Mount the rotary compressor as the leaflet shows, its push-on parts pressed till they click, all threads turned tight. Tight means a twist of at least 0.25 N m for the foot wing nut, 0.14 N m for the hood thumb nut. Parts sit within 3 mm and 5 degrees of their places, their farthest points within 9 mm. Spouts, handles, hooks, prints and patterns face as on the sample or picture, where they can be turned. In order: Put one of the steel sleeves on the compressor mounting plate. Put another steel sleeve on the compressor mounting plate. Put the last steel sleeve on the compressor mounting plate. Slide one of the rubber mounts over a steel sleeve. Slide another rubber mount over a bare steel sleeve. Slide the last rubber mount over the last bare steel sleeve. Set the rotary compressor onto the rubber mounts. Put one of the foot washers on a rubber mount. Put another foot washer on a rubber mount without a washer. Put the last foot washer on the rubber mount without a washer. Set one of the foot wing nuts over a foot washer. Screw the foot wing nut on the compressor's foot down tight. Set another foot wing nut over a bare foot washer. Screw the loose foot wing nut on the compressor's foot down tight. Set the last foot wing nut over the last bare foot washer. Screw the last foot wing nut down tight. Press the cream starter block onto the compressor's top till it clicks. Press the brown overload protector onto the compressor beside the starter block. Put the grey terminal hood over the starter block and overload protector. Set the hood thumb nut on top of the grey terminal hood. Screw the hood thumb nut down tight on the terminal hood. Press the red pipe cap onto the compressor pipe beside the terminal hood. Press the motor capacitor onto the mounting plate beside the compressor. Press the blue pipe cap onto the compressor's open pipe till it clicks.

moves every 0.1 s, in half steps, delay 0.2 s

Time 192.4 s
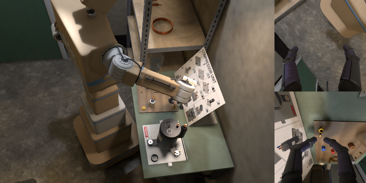C557 R575832445499598521400500495018t500483646i500517647e559723395 L419886550503600508474509404126t500574646i500427647e389767529

hold
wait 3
R500512502500498500500
R500526502500496500500
R500528502
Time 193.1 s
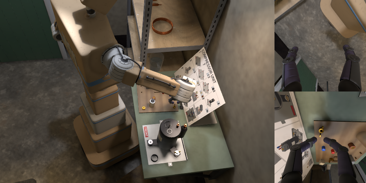C557 R575834445499598521400500495018t500483646i500517647e559724396 L418885550503600508474509404126t500574646i500427647e389767529

R498522501
hold
R498500500
hold
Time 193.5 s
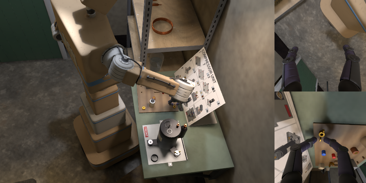C557 R575839445498598521400500493018t500483646i500517647e558728399 L419886550503600508474509404126t500574646i500427647e389767529

hold
Rt500505500i500495500
hold
Rt500505500i500495500
Rt500505500i500495500
Rt500505500i500495500
